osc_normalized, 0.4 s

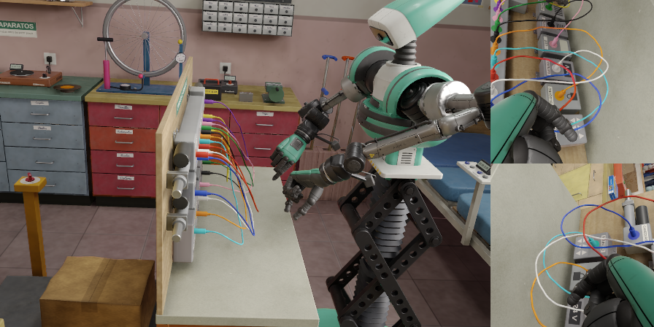R 366 32 1002, 47 -19 -86, 39 92 1, 16, tips 15 25 124, 15 69 125, 6 43 74, -10 40 66, -22 39 60. L 362 350 1034, 48 23 -84, -40 92 2, 16, tips 15 -25 124, 15 -69 125, 6 -43 74, -10 -40 66, -22 -39 60. Base. Camera 561 1454 1590, -6 -93 -36, -100 4 6

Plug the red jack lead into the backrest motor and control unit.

[-0.059, -0.037, -0.097, 0.004, 0.020, -0.038, 0.67, 0.000, 0.000, 0.000, 0.000, 0.000, 0.000, 0.000, 0.000, 0.000, 0.000, 0.000, 0.000, 0.000, 0.000, 0.000, -0.021, -0.108, -0.265, -0.040, 0.031, 0.052, 0.66, 0.000, 0.000, 0.000, 0.000, 0.000, 0.000, 0.000, 0.000, 0.000, 0.000, 0.000, 0.000, 0.000, 0.000, 0.000, 0.000, 0.000, 0.000]
